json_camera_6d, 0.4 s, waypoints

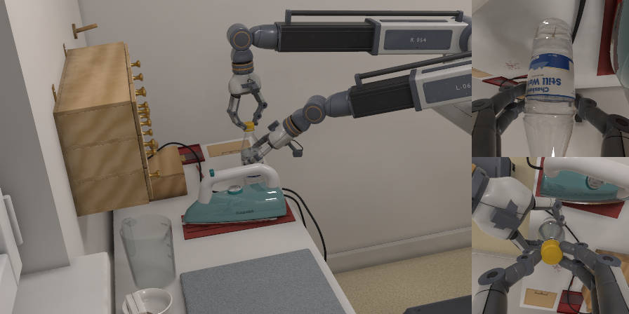R 36 -99 1862, 11 91 39, -91 25 -33, 21, tips 0 -19 145, 12 20 146, -12 18 146. L 47 0 1901, -69 53 49, -30 41 -86, 55, tips 0 36 145, 12 -37 146, -12 -34 147. Camera 867, -11 -91 -39
{"right": {"position": [0.036, -0.099, 1.862], "rotation": [0.403, 0.322, -0.857, -0.909, 0.250, -0.334], "gripper": 0.021, "thumb": [0.000, -0.019, 0.145], "index": [0.012, 0.020, 0.146], "middle": [-0.012, 0.018, 0.146]}, "left": {"position": [0.047, 0.000, 1.901], "rotation": [0.654, 0.746, 0.126, -0.302, 0.410, -0.861], "gripper": 0.055, "thumb": [0.000, 0.036, 0.145], "index": [0.012, -0.037, 0.146], "middle": [-0.012, -0.034, 0.147]}}

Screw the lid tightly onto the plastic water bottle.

{"right": {"position": [0.038, -0.097, 1.861], "rotation": [-0.411, 0.396, -0.821, -0.906, -0.073, 0.418], "gripper": 0.007, "thumb": [0.000, 0.007, 0.131], "index": [0.012, -0.004, 0.136], "middle": [-0.012, -0.002, 0.138]}, "left": {"position": [0.047, -0.001, 1.901], "rotation": [0.650, 0.747, 0.136, -0.301, 0.418, -0.857], "gripper": 0.041, "thumb": [0.000, 0.006, 0.135], "index": [0.012, -0.011, 0.140], "middle": [-0.012, -0.009, 0.140]}}
